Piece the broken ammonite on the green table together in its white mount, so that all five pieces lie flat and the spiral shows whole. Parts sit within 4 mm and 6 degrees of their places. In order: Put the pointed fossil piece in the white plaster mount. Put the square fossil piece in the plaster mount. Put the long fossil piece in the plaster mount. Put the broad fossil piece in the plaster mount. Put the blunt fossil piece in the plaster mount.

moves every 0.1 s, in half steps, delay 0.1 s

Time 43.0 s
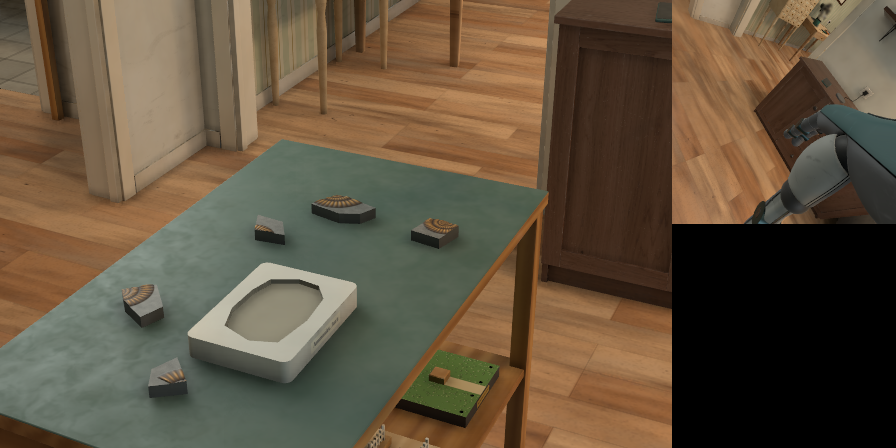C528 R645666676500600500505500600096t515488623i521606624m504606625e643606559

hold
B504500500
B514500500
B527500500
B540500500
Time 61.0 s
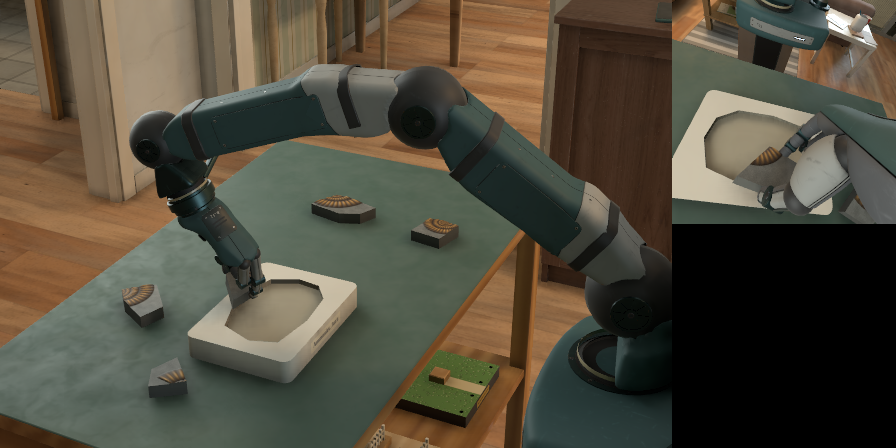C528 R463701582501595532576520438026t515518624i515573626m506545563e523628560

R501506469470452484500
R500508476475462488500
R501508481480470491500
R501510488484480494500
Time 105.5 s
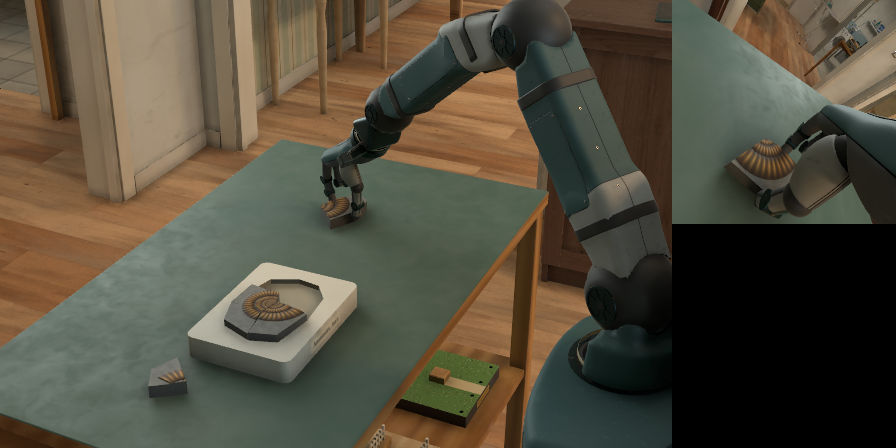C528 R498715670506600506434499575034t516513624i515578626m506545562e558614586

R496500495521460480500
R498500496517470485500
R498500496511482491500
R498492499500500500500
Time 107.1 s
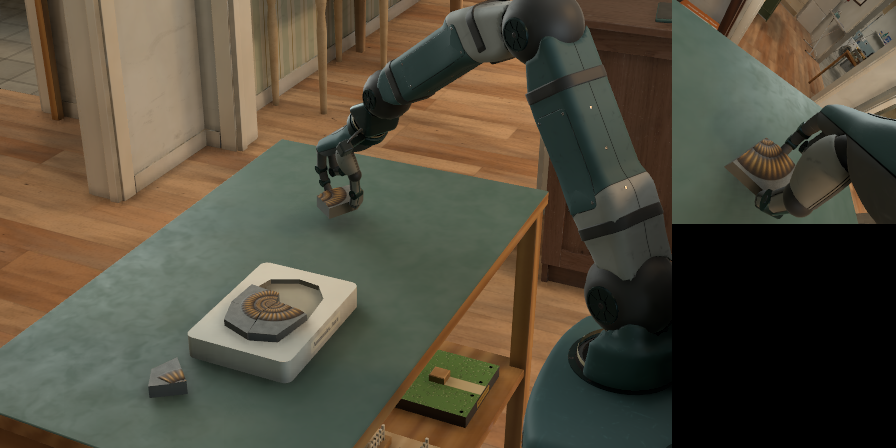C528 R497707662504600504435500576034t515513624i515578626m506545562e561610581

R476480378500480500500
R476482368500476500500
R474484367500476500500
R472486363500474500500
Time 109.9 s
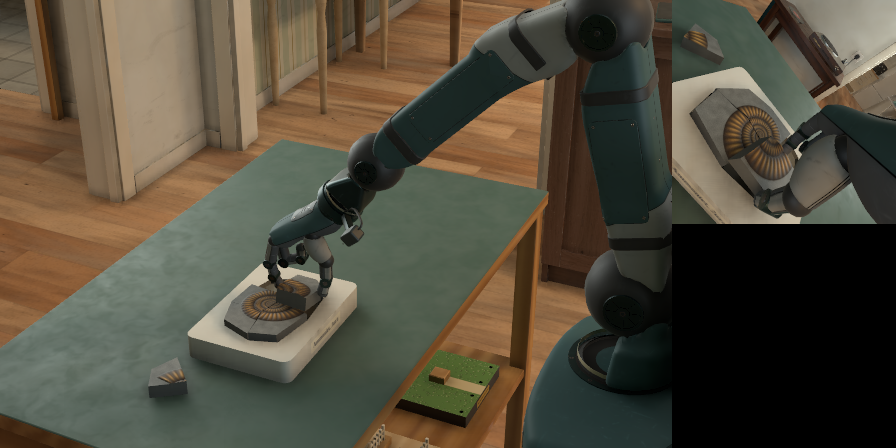C528 R483706590502600509405499531034t516513624i515578626m506545562e573599550

hold
R500500500
Rt500511499
R500502500
R500506500
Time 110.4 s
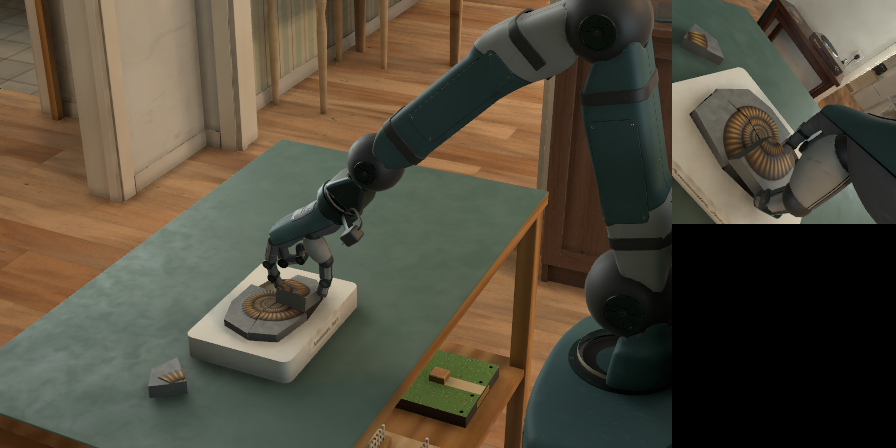C528 R483706590502600509405499532034t516513624i515578626m506545562e573599550

R500514500
R502514501
R502512501
R503508502
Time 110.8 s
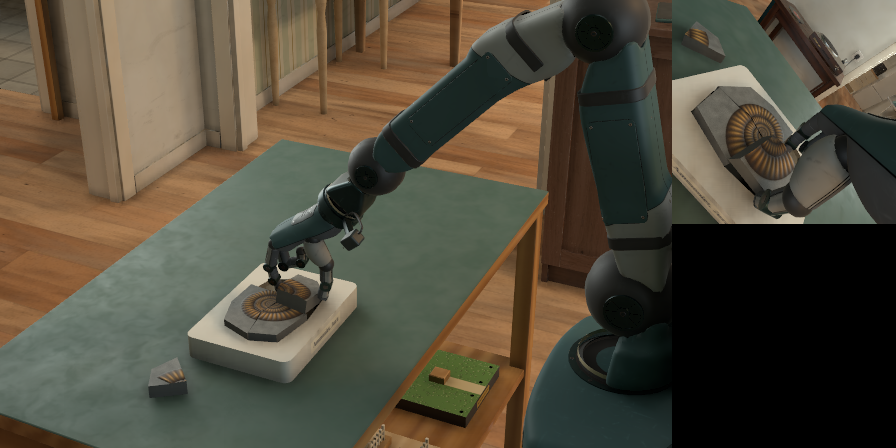C528 R483707590502600509405499532034t516512624i515577626m506545562e572599551

R503508502t499512499
R504508501
R503510499
R502510501
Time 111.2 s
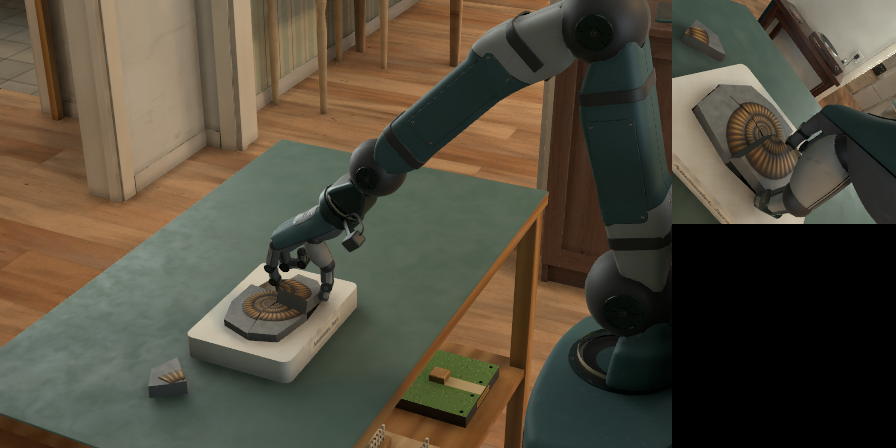C528 R483708590501600509405498532034t516513624i515578626m506545562e572599551

hold
hold
R500496500
R498486499498500499500
R496486499
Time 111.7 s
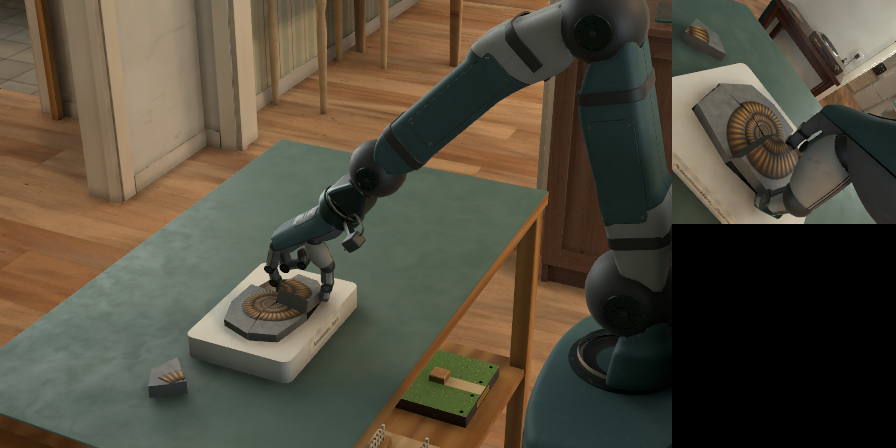C528 R483708590502600509405499532034t515513624i515578626m506545562e572599551

hold
R500496500
hold
hold
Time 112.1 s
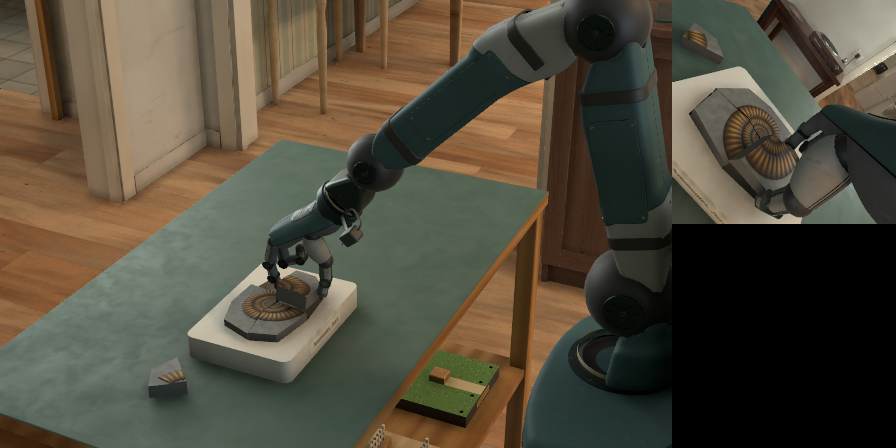C528 R483706590502600508405499532034t515513624i515578626m506545562e573599550

hold
R499500494
R499502490497502501500
R500508493
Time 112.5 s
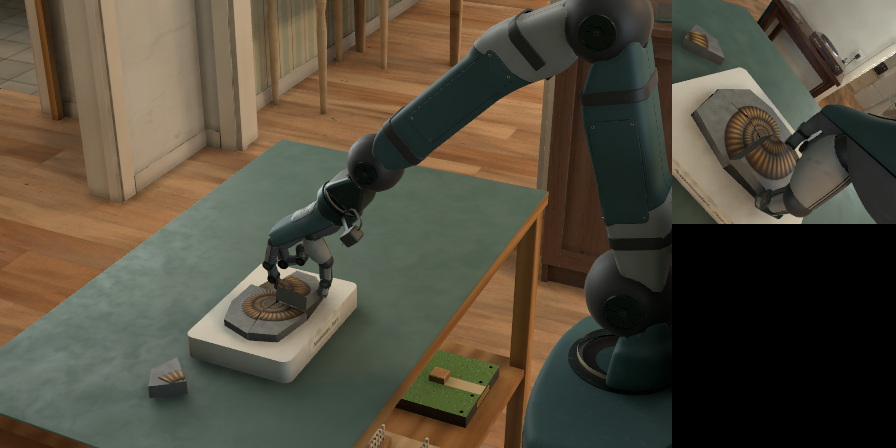C528 R483706589502600507405499532034t515513624i515578626m506545562e573599550

R499512497
R501510498
R501506498
R503506499500500500500
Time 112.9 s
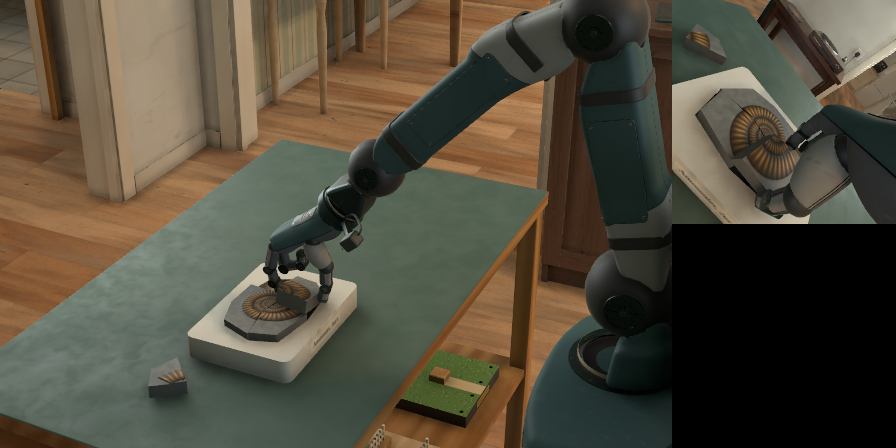C528 R483708588501600507406499533034t515513624i515578626m506545562e572599551

R506508499
hold
R503508499
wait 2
R499498497
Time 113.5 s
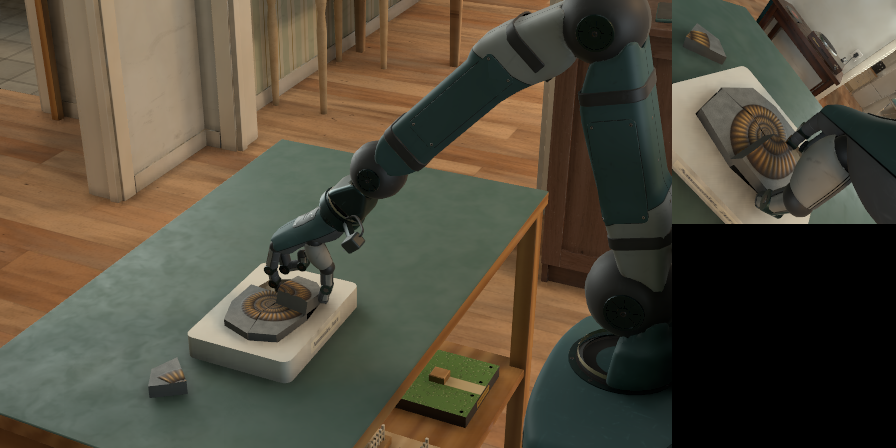C528 R483708588501600507406498533033t515513624i515578626m506545562e572599551

R497488498
R497488498
hold
R500496500
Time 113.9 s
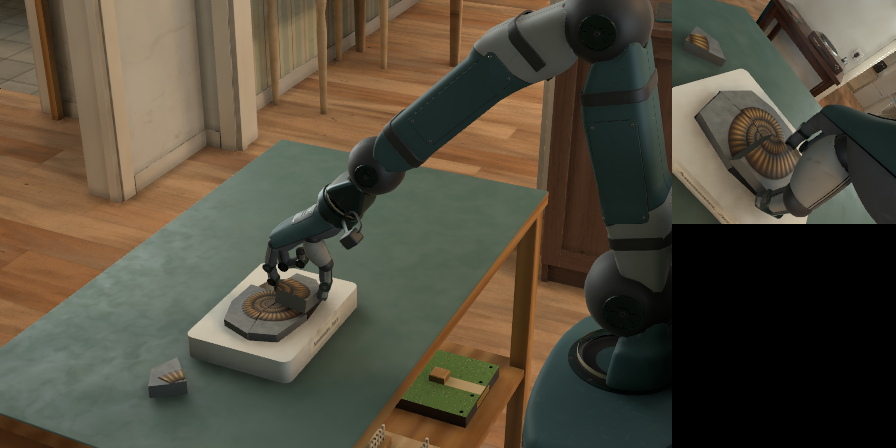C528 R483706588501600507405499533033t515513624i515578626m506545562e573599550

hold
hold
hold
R498500499
R498502499
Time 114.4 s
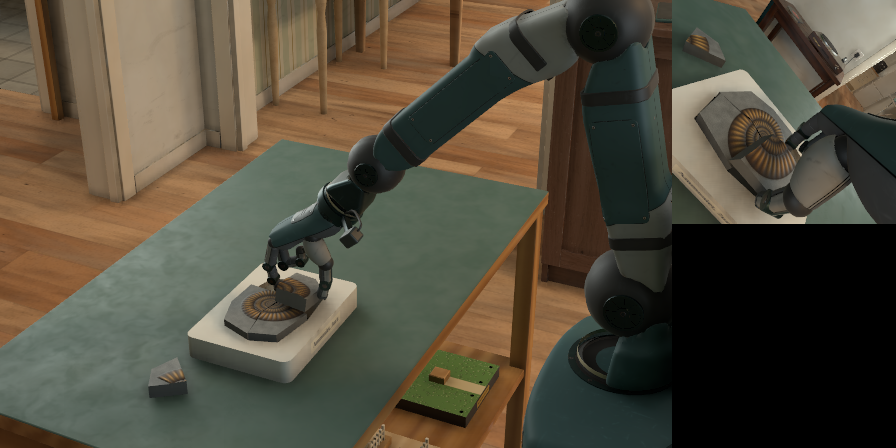C528 R483706588502600507405499533033t515513624i515578626m506545562e573598550

R498508499
R501512498
R501512498
R501510498501498498500
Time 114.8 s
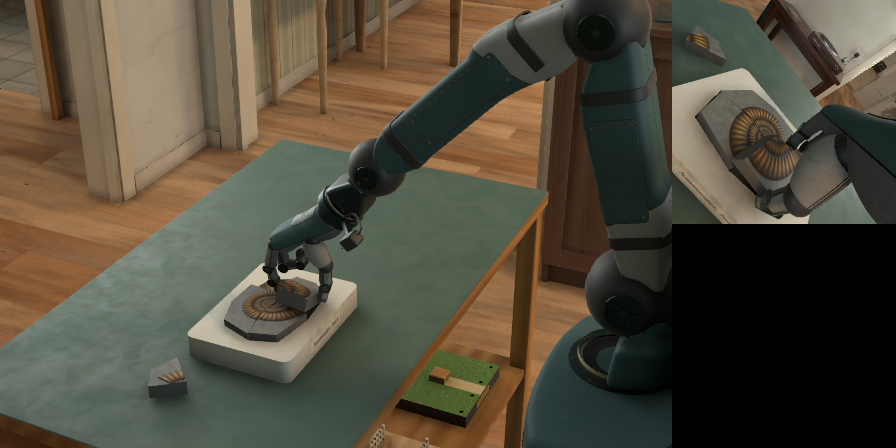C528 R483707588501600507406499533034t515513624i515578626m506545562e573599551

R503508499
R506508499
hold
R504510498
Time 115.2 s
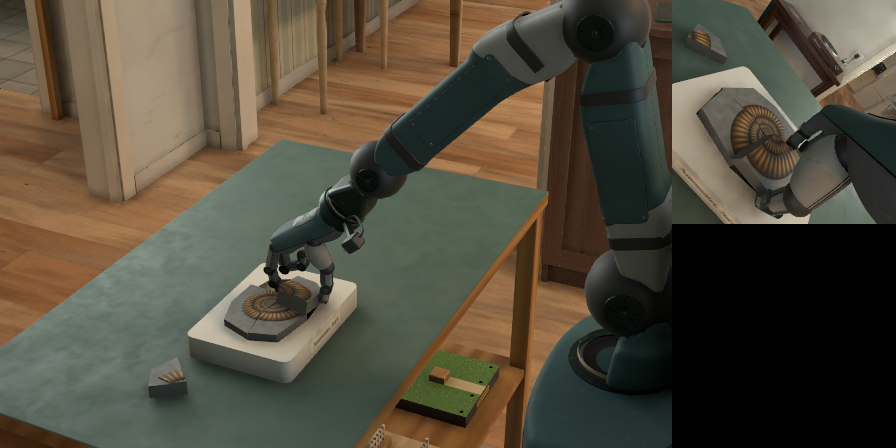C528 R483708588501600508405498532033t515513624i515578625m506545562e573599551

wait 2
R499498497
R497490498
R497488498498500499500
hold
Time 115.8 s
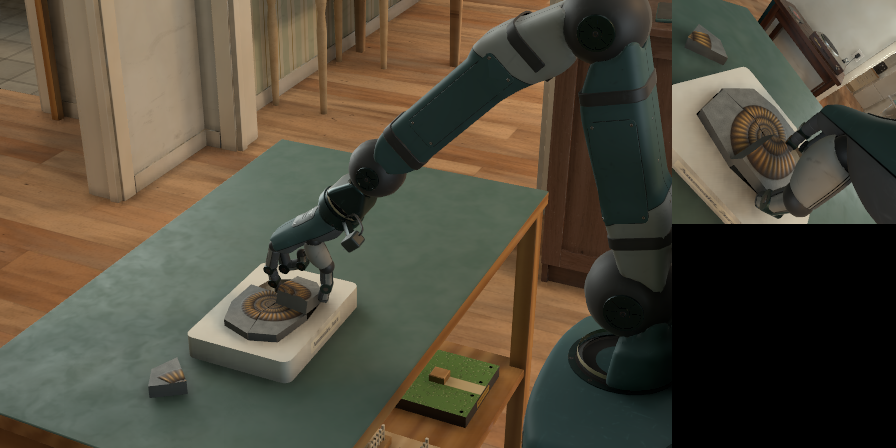C528 R483707588502600507405499532034t515513624i515578626m506545562e573599550

hold
R498498499
hold
hold
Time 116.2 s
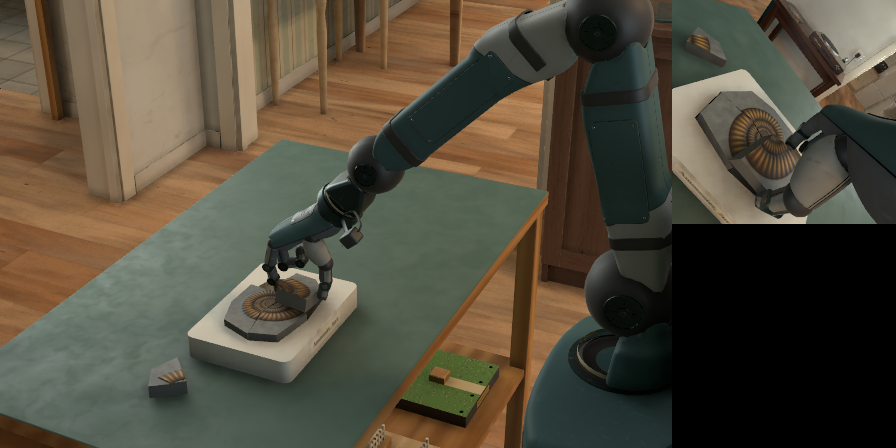C528 R483706588502600507405499532033t515513624i515578626m506545562e573599550

R502496504499500497500
R503492509498502496500
R504492515497504493500
R507494519498504492500
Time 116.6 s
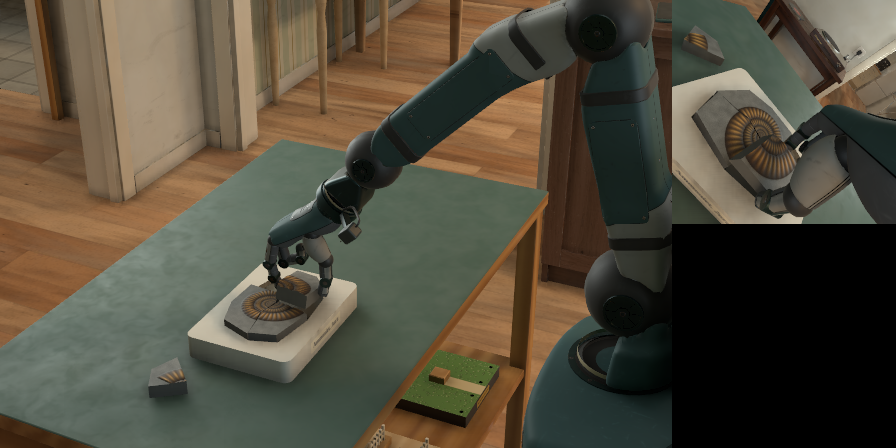C528 R483705589504600506406502533034t515513624i515578626m506545562e573599550

R505498518497502493500
R502504511498502496500
R501508506
R501512503
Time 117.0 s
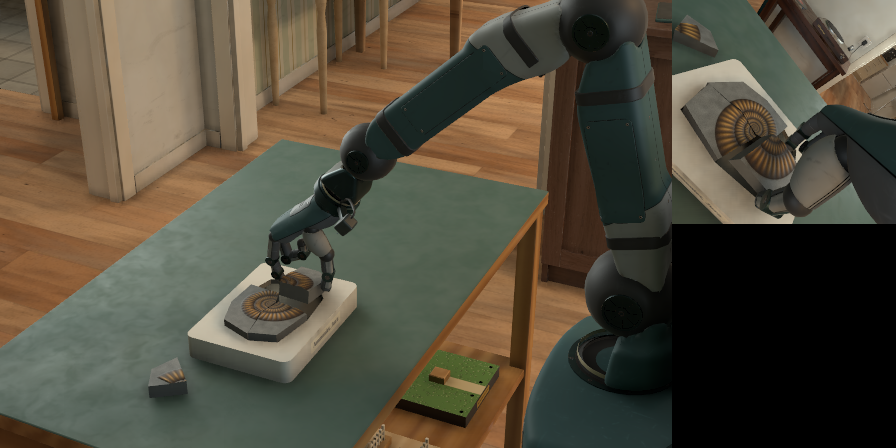C528 R484706592508600504407506535034t515513624i515578626m506545562e572599552

R502512501
R502512501
hold
hold
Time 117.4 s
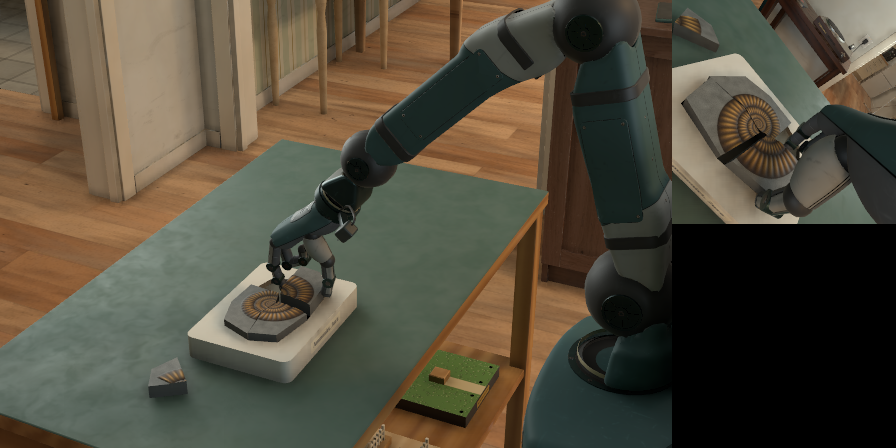C528 R484708592508600505407506535033t515513624i515578626m506545562e570599552

hold
R499500497498502499500t502511499
R496500495496504499500
R496500492
R496500492
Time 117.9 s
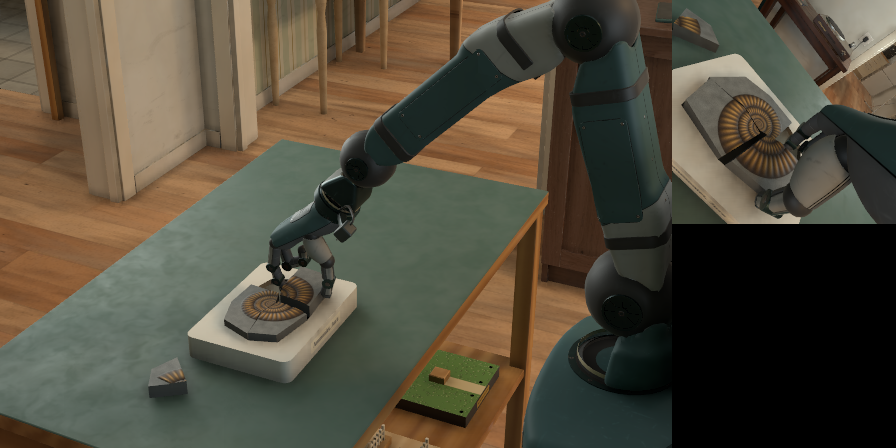C528 R484708592509600503407507536034t515513624i515578626m506545562e570599552

R497500493
R496500495
R498502496
R499504497500500500500
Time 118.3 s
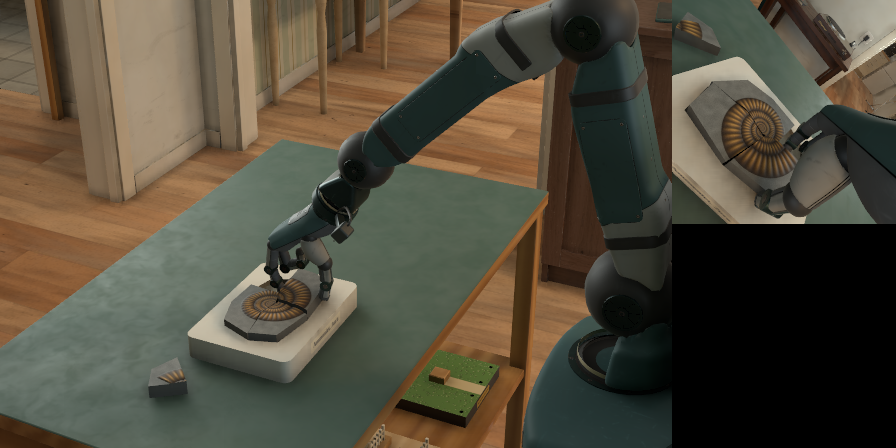C528 R483709591508600502407507536034t515513624i515578626m506545562e570599552

hold
hold
hold
Rt500506499i500494499
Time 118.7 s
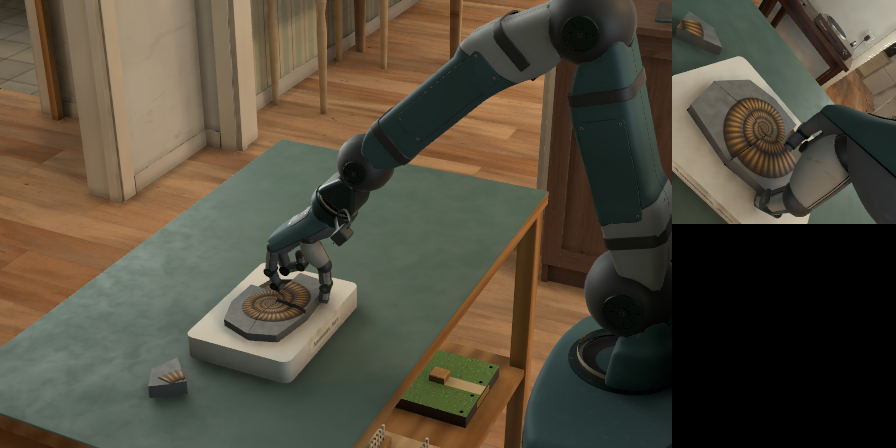C528 R483709590508600502407507536034t516513625i515578626m506545562e569599553

Rt499500500i500499500
Rt500498500i500502500
Rt500496500i500504500
Rt500496500i500504500
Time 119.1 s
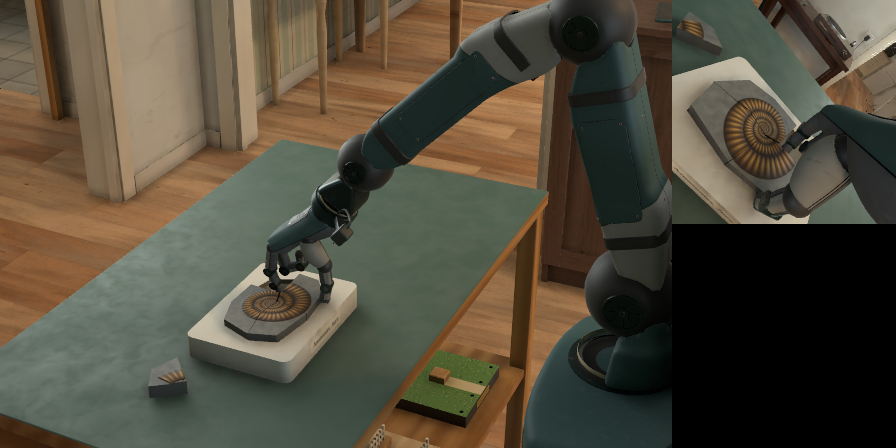C528 R483709590508600502407507536038t516510624i515580626m506545562e569599552

hold
Rt500501500i500502500m500499505
Rt500501500m500498507
R500496500m500499508
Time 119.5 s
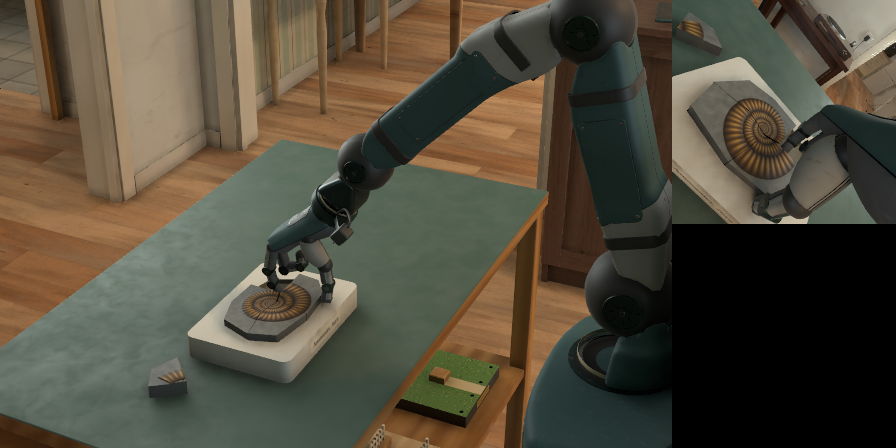C528 R483709590508600502407507536040t516509624i515583626m506544567e569599552

R500486500m500500506
R500476500m500500504
R500470500m500500503
R500476500
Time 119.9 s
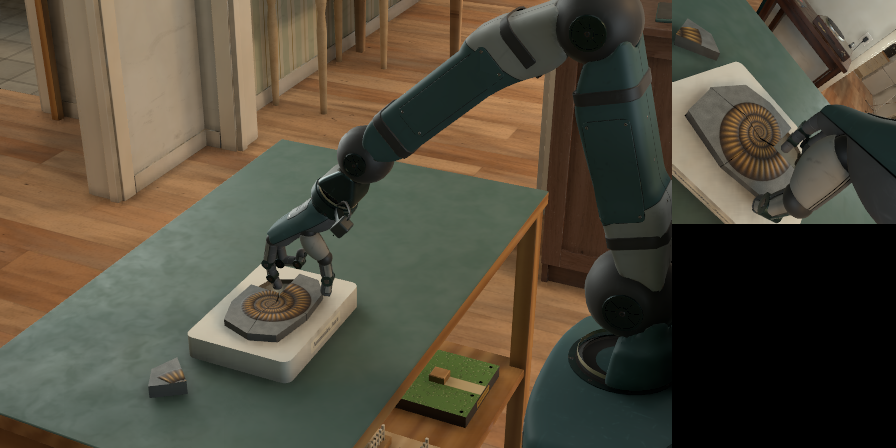C528 R483705590508600502407507536040t515509624i515584626m506543573e572599551

R500488500
hold
R500500500
hold
R494496494502498501500t500501500i500499500
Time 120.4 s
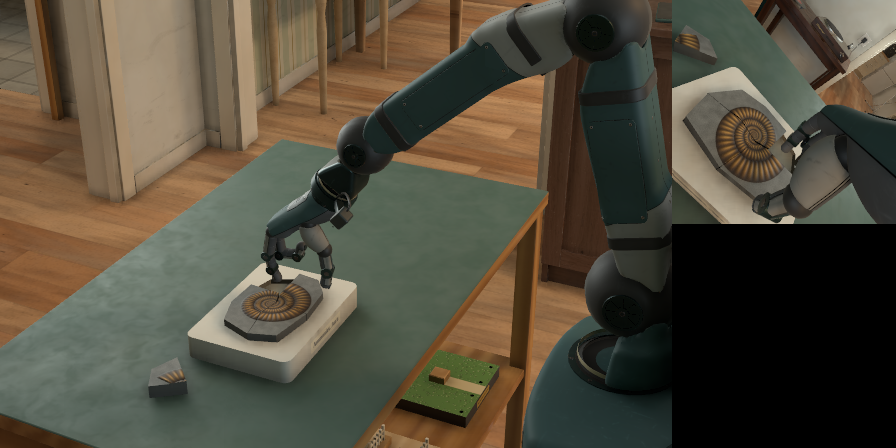C528 R483703590508600502407507536040t515509624i515584626m506543574e573599551

R482490483502492501500t500505500i501495500m500500499
R463490465504484501500t500501500i500499500m500501500
R440494445506474502500t500505500i500496500m500500499
R421500428508468503500t500502500i500499500m500500501
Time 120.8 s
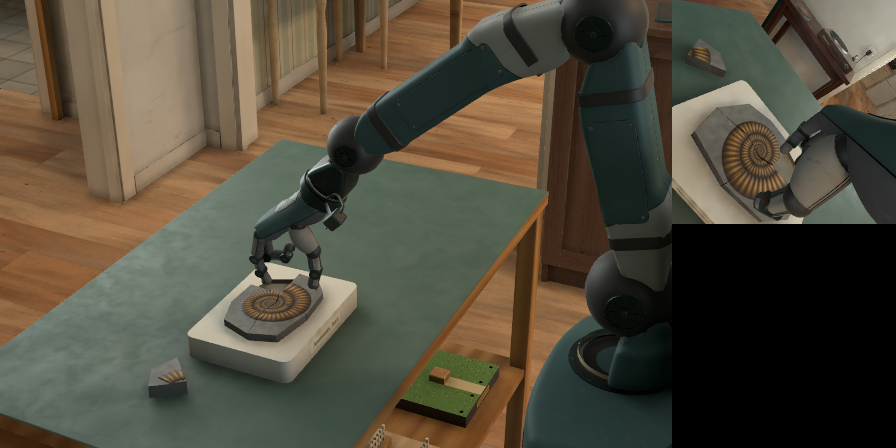C528 R476701584507600506403505525036t515512624i515581626m506544574e570599551

R408502414508464503500t500503500i500496500m500499500
R403506408508464506500t499500500i500501500m500500501
R402510405508466506500i500501500
R407512409508468506500
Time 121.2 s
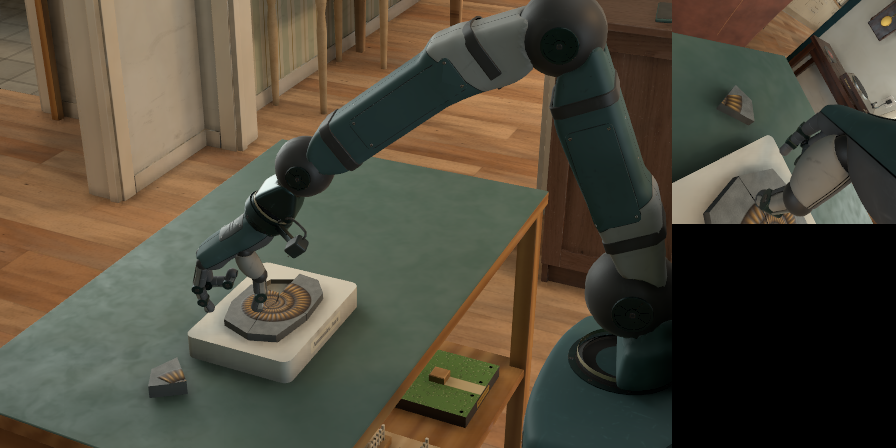C528 R456703567502599514400502500033t515514625i515580626m506543574e557603549

R414514413508470506500
R430516429507476504500
R451518450504484505500t501500500
R474514470502492504500
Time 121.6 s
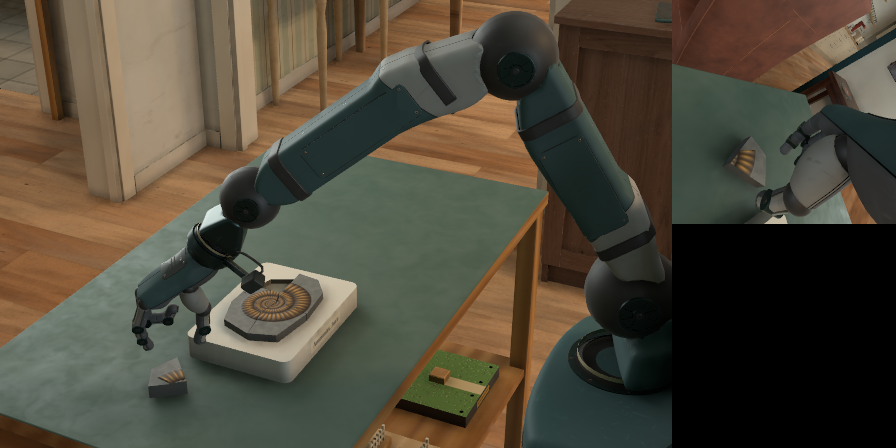C528 R442705554498598519401501483033t515514625i515580626m506544575e547607547

R490508486
hold
hold
hold
R503510499
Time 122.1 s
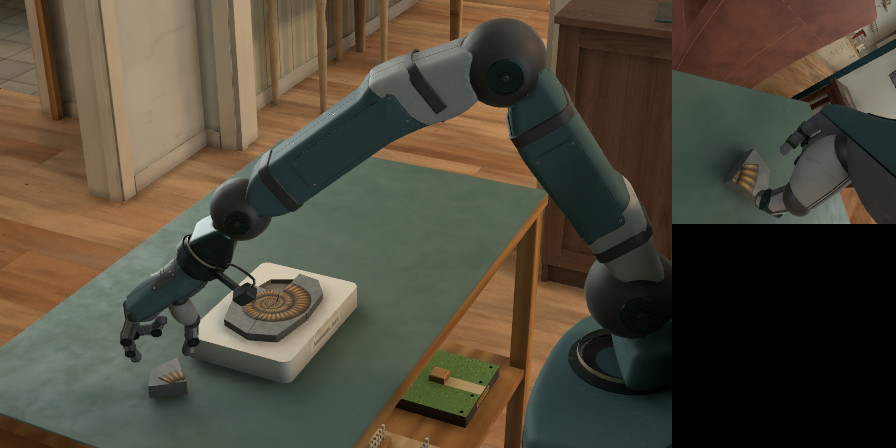C528 R439707551496598519402500481033t515514625i515580626m506544575e544609546

R503520499
R503528499
R504530501t500505500i500495500
R503526499
